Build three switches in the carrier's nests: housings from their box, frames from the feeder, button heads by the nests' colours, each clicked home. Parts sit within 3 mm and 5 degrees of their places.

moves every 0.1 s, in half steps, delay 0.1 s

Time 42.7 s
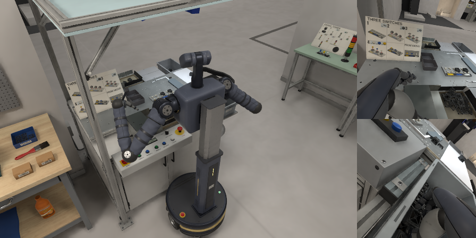C539 R582823685500600499431501572025t515519624i515575625m506543574r490540566l479539559e635760600 L416746587554571545570491429096t515512623i521394624m504394625r487393622l472396602e427759487

Rt500504500i500495500
Ri500495500
Rt500503500
hold
Rt500510498i501490497m500500498r500500498l500500498
Rt501518496i502483495m500500497r500500497l501500497
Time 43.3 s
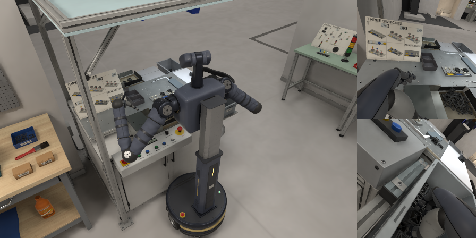C539 R582823685500600499431501572019t515523624i515569626m506543574r490540566l479539559e635760600 L416746587554571545570491429096t515512623i521394624m504394625r487393622l472396602e427759487

Rt502519495i503481494m500500497
Rt502521495i503481495m500500497r500500497l501501497
Rm500500497r500500497
Rm500500497l500500498
Rm500500497r500500497l500500498
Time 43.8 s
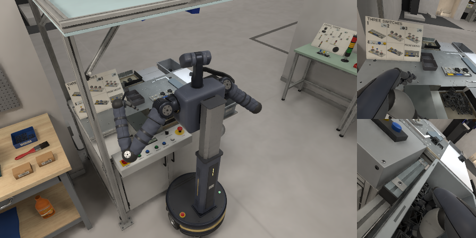C539 R582823685500600499431501572016t515525624i516568625m506544570r490540561l479540555e635760600 L416746587554571545570491429096t515512623i521394624m504394625r487393622l472396602e427759487

hold
R500494500m500500497r500501497l500501498
R500464500
R500428500502500500500t502519495i503480494m500500497
R496406501505500503500m500501498r499501499l500501499
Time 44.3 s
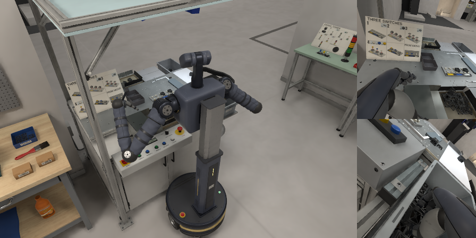C539 R582820685500600499431501572016t515525624i516568626m507544565r490541558l479540552e636759600 L416746587554571545570491429096t515512623i521394624m504394625r487393622l472396602e427759487

R490398499507500506500
R472402503510502509500
R451416506515502514500m500501499r500501499l500501499
R429436511520504518500
R412454514522504518500
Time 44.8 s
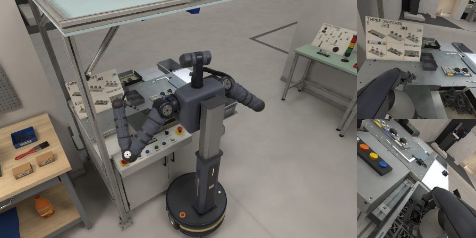C539 R576794686492599508432489573017t515525624i517568626m507545563r490542557l478542551e639756599 L416745587554571545570491429096t515512623i521394624m504394625r487393622l472396602e427759487

R403466514520504520500
R401472516518504517500
R397482517514506512500e432562532
R394490518508506508500e419564543
R394496518e413558550
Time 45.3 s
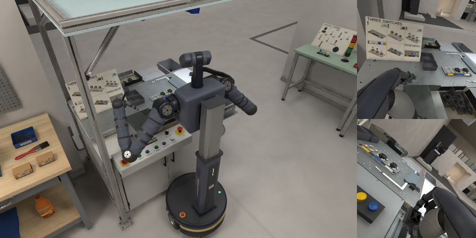C539 R550785691479594525439467572017t515525624i517568626m506545562r490543556l478542551e627769605 L416745587554571545570491429096t515512623i521394624m504394625r487393622l472396602e427759487

R394500518501504502500e409552549
R394500518501506502500
R395500516504506501500t503519495i501480494
R395500516504504501500
R393498516501504502500
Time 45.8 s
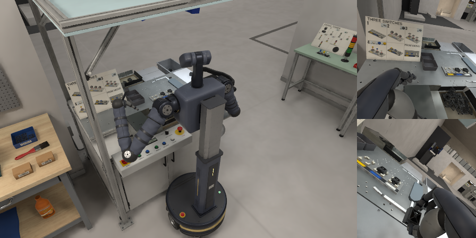C539 R520785696478593529443463574017t515525624i516568626m506545562r490543556l478542551e600782617 L416746587554571545570491429096t515512623i521394624m504394625r487393622l472396602e427759487

R393498516
R393498514500504500500
R393498508495504495500
R391498499488502491500e410478553
R390496492484500490500e431458577
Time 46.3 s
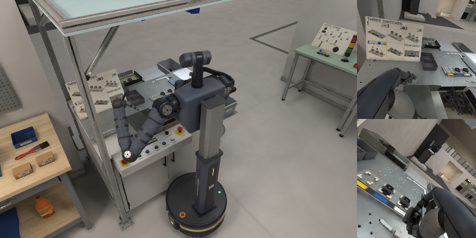C539 R491785700480594528446465576017t517525624i515568625m507545562r490543556l478542551e571785626 L416745587554571545570491429096t515512623i521394624m504394625r487393622l472396602e427759487

R392496493484500490500e433444582
R394498493482500489500e427436576
R394498493482502489500e420426568
R394498493482502489500t500520494e414422554
R401502493482500489500e406430528
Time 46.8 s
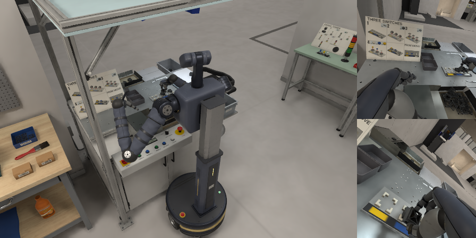C539 R461784697491599513443484581017t517525624i515568625m507545562r490543556l478542551e550770646 L416745587554571545570491429096t515512623i521394624m504394625r487393622l472396602e427759487

R427518496482500489500e420450504
R457530497486500490500
R482524499491500496500
hold
hold
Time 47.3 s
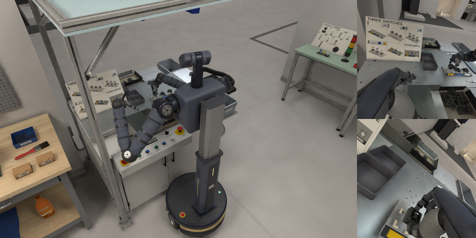C539 R444789696500600500443500582017t516525624i515568625m507545562r490543556l478542551e532757649 L416746587554571545570491429096t515512623i521394624m504394625r487393622l472396602e427759487

hold
R503514497500496500500
R503526495500492502500
R503526497
R500520500
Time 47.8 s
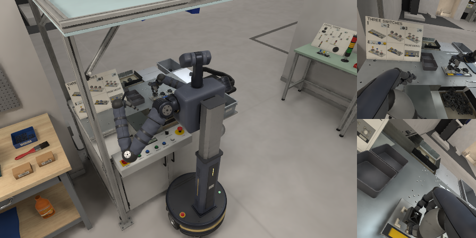C539 R444792695500600499441500581017t516525624i515568625m507545562r490543556l478542551e534759648 L416746587554571545570491429096t515512623i521394624m504394625r487393622l472396602e427759487

R500518500
R499516498
R500514498
R500512500t500519495
hold
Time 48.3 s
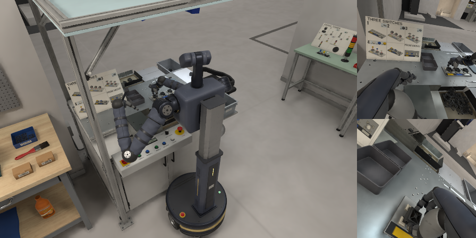C539 R444797695499600499440500580017t516525624i515568625m507545562r490543556l478542551e534760647 L416746587554571545570491429096t515512623i521394624m504394625r487393622l472396602e427759487

hold
hold
Rt500514496i503485496
R502500500t500505499i501495499
Rt500499500i500501500
R500498500t500498500i499502500
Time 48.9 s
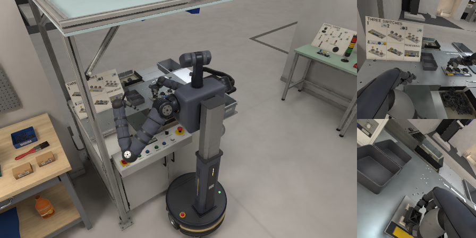C539 R444797695499600499440500580018t515524624i515568626m507545562r490543556l478542551e534760647 L416746587554571545570491429096t515512623i521394624m504394625r487393622l472396602e427759487

Rt500497500i499503500
R500492500t500496500i500504500
R501468494502494500500t500495500i500506500m500499505r500500503l500498503
R503446486502486499500t500497500i501504500m500498507r500499504l500499503
R507460473505476495500m500499508r500498507l501498506
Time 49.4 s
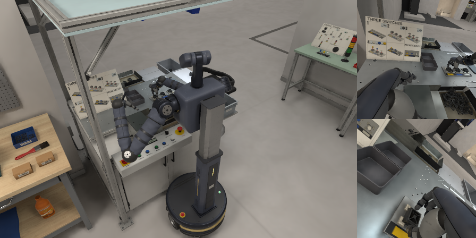C539 R445794695499600500439499579025t515520624i514574626m507545563r490542557l478542551e535760648 L416746587554571545570491429096t515512623i521394624m504394625r487393622l472396602e427759487

R509486463508468494500m500500506r500499504l501499503
R512500462508464494500m500500505r500501504
R510498461507464496500r500500502l500500502
R510500459507464496500r500500502
R510500459508464494500
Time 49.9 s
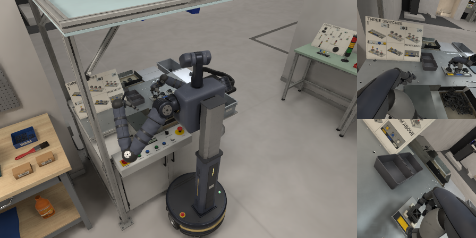C539 R447789686503600507419498558027t515518624i515576626m507544573r490542564l478540556e541762649 L416746587554571545570491429096t515512623i521394624m504394625r487393622l472396602e427759487

R510500461508464494500r500499501l500500502
R510500459506464493500r500499501
R512500462505466495500
R512500462507466496500r500500501l501499501e522498512
R510500461508464494500
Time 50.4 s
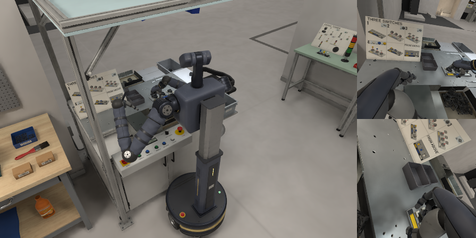C539 R450789675504599516404499528027t515518624i515576626m507543574r490540565l478540559e547764651 L416746587554571545570491429096t515512623i521394624m504394625r487393622l472396602e427759487

R510498459508464494500
R510500459507464496500
R510500459507464496500
R512500462508464494500
R512500462508464494500
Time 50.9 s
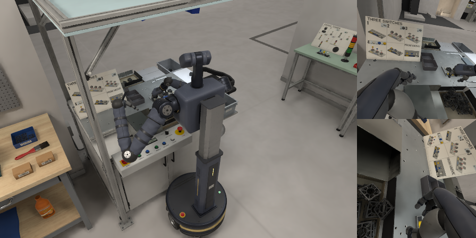C539 R453789664502597525400503494027t515518624i515576626m507543574r490540566l479539560e552763653 L416746587554571545570491429096t515512623i521394624m504394625r487393622l472396602e427759487

R512500462508464494500
R512500460506466493500
R512498462505466495500
R510498461507464496500
R510500461508464494500
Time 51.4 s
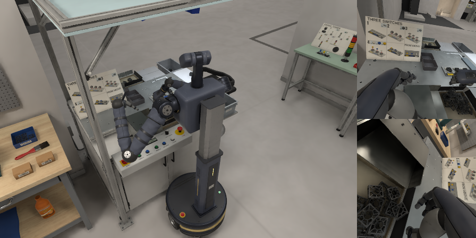C539 R456788654497595532408510461027t515518624i515576626m507543574r490540566l479539560e554762655 L416746587554571545570491429096t515512623i521394624m504394625r487393622l472396602e427759487

R512500460508464494500
R512500460508464494500
R512502460508464494500
R512508460508466494500
R513516458507466496500
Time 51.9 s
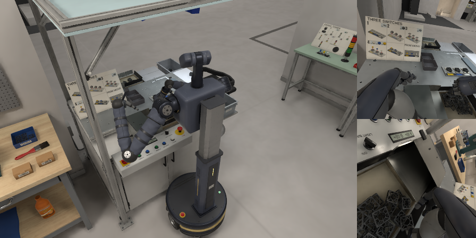C539 R459788643490592538428519434027t515518624i515576626m507543574r490540566l479539560e553760657 L416746587554571545570491429096t515512623i521394624m504394625r487393622l472396602e427759487

R513520458505466495500
R512522460506466493500
R510518468505472495500
R508514475505480497500
R505508487502490499500
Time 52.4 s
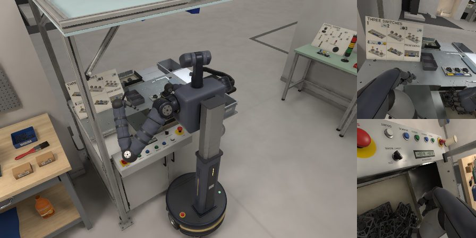C539 R462793632482590540452527417027t515518624i515576626m507543574r490540566l479539560e552760656 L416746587554571545570491429096t515512623i521394624m504394625r487393622l472396602e427759487

hold
R500500500
hold
R500504500
R500526502
R501546504
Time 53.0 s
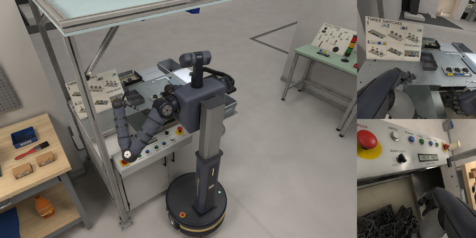C539 R462795631481590540456528415027t515518624i515576626m507543574r490540566l479539560e552760656 L416746587554571545570491429096t515512623i521394624m504394625r487393622l472396602e427759487

R503548505
R502538507498500500500
R503520505
hold
hold
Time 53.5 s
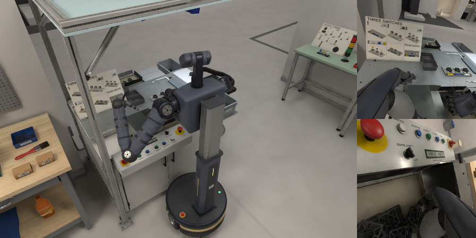C539 R463805632482590539456528415027t515518624i515576626m507543574r490540566l479539560e554763654 L416746587554571545570491429096t515512623i521394624m504394625r487393622l472396602e427759487

hold
R500500500t500505500i500494500
hold
Ri500494500
Rt500504500i500494500
Rt500504500i500494500
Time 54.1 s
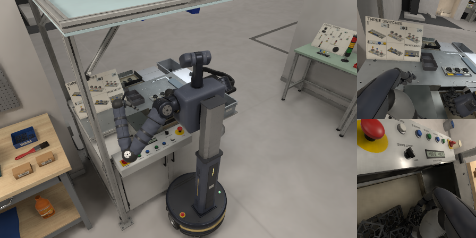C539 R463805632482590539456528415020t515522624i515570626m507543574r490540566l479539560e555763654 L416746587554571545570491429096t515512623i521394624m504394625r487393622l472396602e427759487

Rt500502500i500496499
Rt501508498i501491497m500500499r500500498l500501498
Rt501515496i502485495m500500497r500500497l501500497
Rt501518495i502484495
Rt501518496i502484496m500500497r500500497l501500497
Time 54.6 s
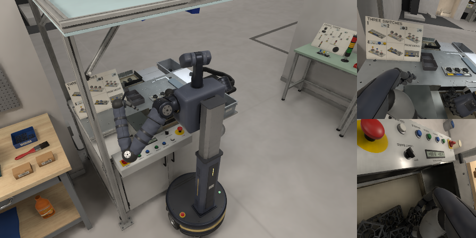C539 R463805632482590539456528415017t515523624i515567625m507544573r490540565l479539558e555763654 L416746587554571545570491429096t515512623i521394624m504394625r487393622l472396602e427759487

Rm500500497r500500497
Rm500500497l500500497
Ri503483495m500500497r500500497l500500498
R500484500
R498454501500502502500m500500497r500501497l500501498
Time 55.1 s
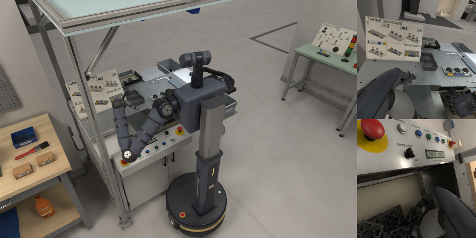C539 R463805632482590539456528415016t515524624i515568625m507544568r490540560l479539554e555763654 L416746587554571545570491429096t515512623i521394624m504394625r487393622l472396602e427759487

R492432516497508503500
R489430545492518506500m500500497l500501498
R484444570490522508500r499501498
R480464586490522508500
R477480591490522508500m500501499l500501499
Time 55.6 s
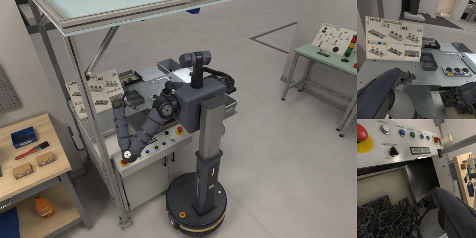C539 R460790641482591537446522419017t515524624i516567625m507544564r490541557l479540552e554758658 L416746587554571545570491429096t515512623i521394624m504394625r487393622l472396602e427759487

R474488594489522510500
R474492594492520508500m500501499r500502499
R474492594492520508500
R474490594492520508500
R476492593492520508500
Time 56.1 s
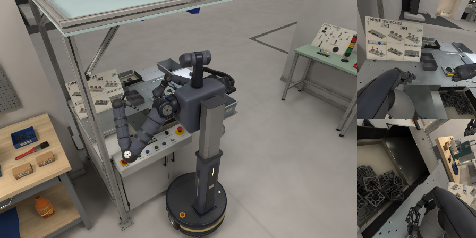C539 R453786666482593531429510430017t515524624i516567625m507545563r490543556l478541551e552754660 L416746587554571545570491429096t515512623i521394624m504394625r487393622l472396602e427759487

R477494591494520509500
R476496587494518507500
R479502575497512505500
R483510558499506504500
R491512537
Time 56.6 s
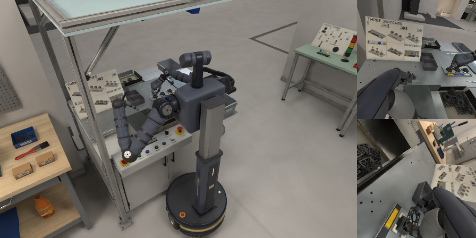C539 R446785690481594527419500442017t515524624i516567625m507545563r490543556l478541551e544748661 L416746587554571545570491429096t515512623i521394624m504394625r487393622l472396602e427759487

hold
hold
hold
R500500500
hold
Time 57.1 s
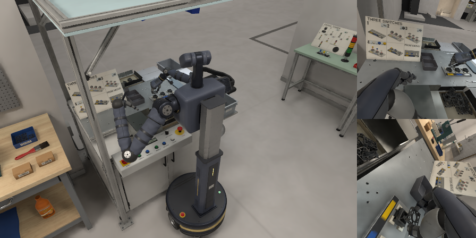C539 R445787695480594528418500443017t515524624i516567625m507545563r490543556l478541551e541747661 L416745587554571545570491429096t515512623i521394624m504394625r487393622l472396602e427759487

hold
R500514500
R498528500500502500500
R498530500
R500524500
R502518500
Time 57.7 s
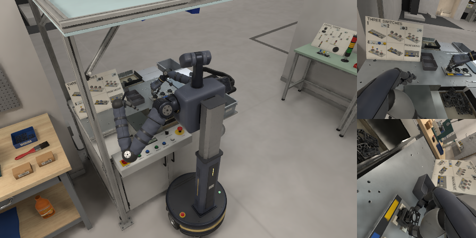C539 R445791695481594528417500444017t515524624i516567625m507545563r490543556l478541551e541748660 L416746587554571545570491429096t515512623i521394624m504394625r487393622l472396602e427759487

R500514500
R500512500
R500512500t503517495
hold
hold
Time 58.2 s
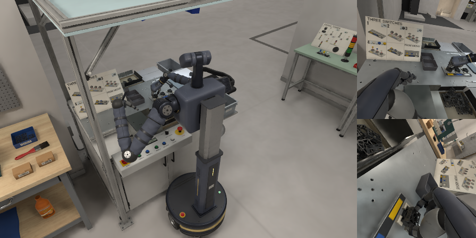C539 R445795695480594528417500444017t515524624i516567625m507545563r490543556l478541551e540750659 L416745587554571545570491429096t515512623i521394624m504394625r487393622l472396602e427759487

hold
R502504500t502513498i501488497
R502502500500500500500t500504499i500496499
R500500500t500499500i500501500
R500496500t500498500i501502500
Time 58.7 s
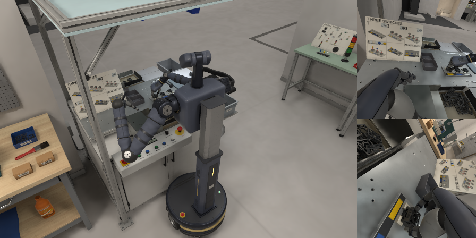C539 R445795695480594528417500443018t515523624i515568625m507545563r490543556l478541551e540750659 L416746587554571545570491429096t515512623i521394624m504394625r487393622l472396602e427759487

R502482500t500498500i501503500
R504472501500500502500
R502478500t500499500i500501500
Rt501500500i499502500m500499504r500498504l500500502
Rt500500501m500499506r500499504l500499503
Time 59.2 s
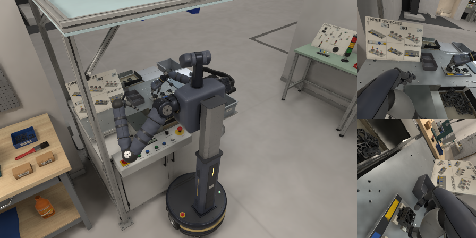C539 R445790695480594528417499444022t515521624i516571625m507545563r490543556l478541551e541749660 L416745587554571545570491429096t515512623i521394624m504394625r487393622l472396602e427759487

Rm500500506r500498507l501498506
Rt500504500i500496500m499500508r500499508l501498507
Rt500506500
R500498500t500506500i500495500
Rt500505500i500495500
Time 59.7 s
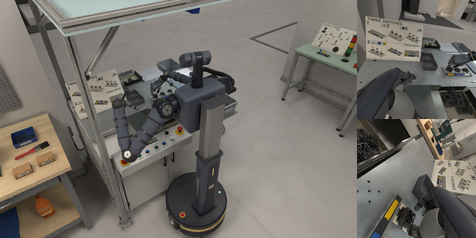C539 R445791695480594528417499444017t515525625i515569625m506544573r490541566l479539559e541749660 L416746587554571545570491429096t515512623i521394624m504394625r487393622l472396602e427759487

Rt500505500i500495500m500500501
Rt500505500i500495500
Rt500505500i500495500
R502502500t500505500i500495500
Rt500505500i501495500
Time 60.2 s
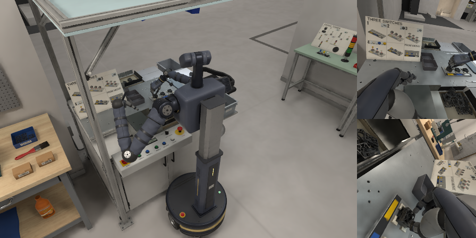C539 R445790695480594528417499444006t515532625i515562626m506544574r490541566l479539560e541749660 L416746587554571545570491429096t515512623i521394624m504394625r487393622l472396602e427759487

Rt500505500i501495500
R500500500t500505500i501495500
R500502500t500505500i500495500
Rt500505500i500495500
R500502500t500503500
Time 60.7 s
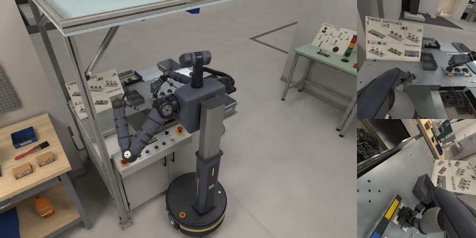C539 R445791695480594528417499444000t515539625i516555626m506544574r490541566l479539560e541749660 L416746587554571545570491429096t515512623i521394624m504394625r487393622l472396602e427759487

R500504500t500506498i501493498m500500499r500500499l500500499
R500510500t501509497i502491497m500500497r500500497l500500497
R502518499i501492497l501500497
R504526499i501492497m500500497r500500497
R506536500t501509497i501492497m500500497r500500497l501501498
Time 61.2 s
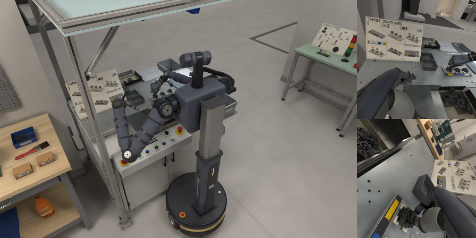C539 R445791695479593529417498444000t514541624i517552625m506544572r490541564l479539557e541749659 L416745587554571545570491429096t515512623i521394624m504394625r487393622l472396602e427759487

R506544500t502510497i502491497m500500497l500500498
R506550501m500500497r500500497l500500498
R508550502t501510497m500500497r500500497l500500498
R510550502m500500497l500501498
Rm500500497r500501497l500501498
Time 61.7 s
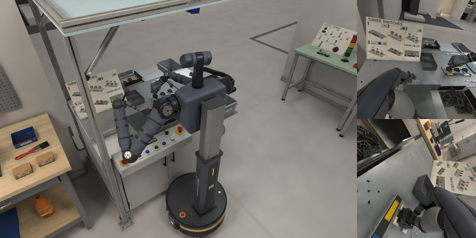C539 R444792694476593529418497443000t515540625i517550625m506544567r490540560l479540554e541750659 L417745586554571545570491429096t515512623i521394624m504394625r487393622l472396602e427759487

Rm500500497l500501498
R510544502i501494498
R506516500497500495500t501503498i500501499m500500501r500500501l500500501
R504488493500504498500t501488500i499515501m500500506r500499504l500499503
R502472468506514500500t501478500i499520500l501498507
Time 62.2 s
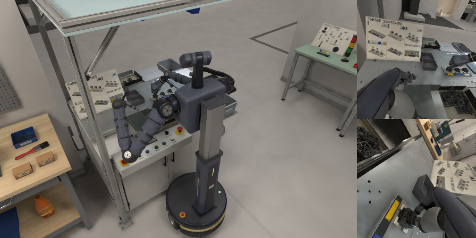C539 R445791694477593529417497444000t514541624i517552625m506544565r490541558l478541552e542750659 L416746587554571545570491429096t515512623i521394624m504394625r487393622l472396602e427759487

R503468439510526502500t500478500i498522500r500499507e547518504
R508482420510532502500m500500502e545526495
R511498416510532501500m500500502r500501503e529534485
R508506420510534501500i500502500m500500502r500500502l500500501
R506508421508534500500m500500502r500500501
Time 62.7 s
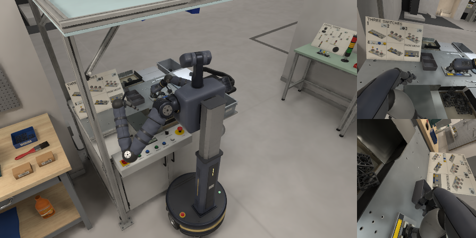C539 R447787677486590542406500467026t515518624i515575625m506544571r490540565l479539559e552757658 L416745587554571545570491429096t515512623i521394624m504394625r487393622l472396602e427759487

R508504421508534500500m500500502
R510504420510534501500m500500502
R508504420513534499500
R508506421511534499500m500500501
R508512420510534501500
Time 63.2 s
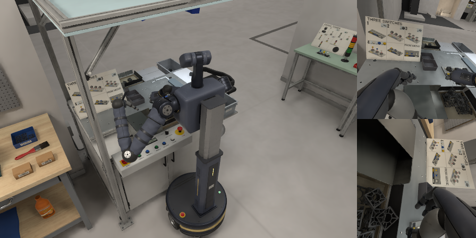C539 R450788655500585553400501498027t515517624i515576625m506544574r490540566l479539560e549767648 L416745587554571545570491429096t515512623i521394624m504394625r487393622l472396602e427759487

R508520420510532501500
R508520430508524500500
R507518448506518500500
R505512472502510499500
hold
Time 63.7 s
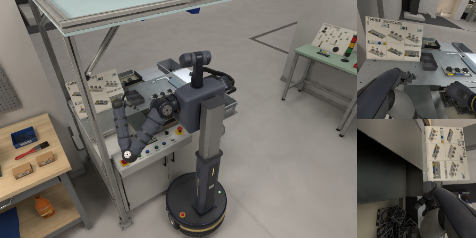C539 R452792637512581557402500522027t515517624i515576625m506543574r490540566l479539560e542775634 L416745587554571545570491429096t515512623i521394624m504394625r487393622l472396602e427759487

hold
hold
hold
hold
R498524500
R498548501
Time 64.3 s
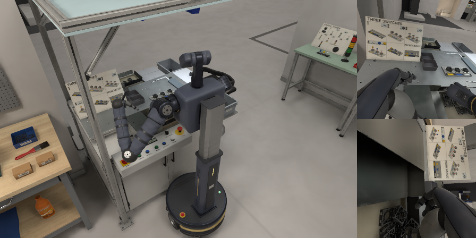C539 R452793637513581557402500522027t515517624i515576625m506543574r490540566l479539560e541775633 L416745587554571545570491429096t515512623i521394624m504394625r487393622l472396602e427759487

R501550504
R502536507
R503520505
hold
hold
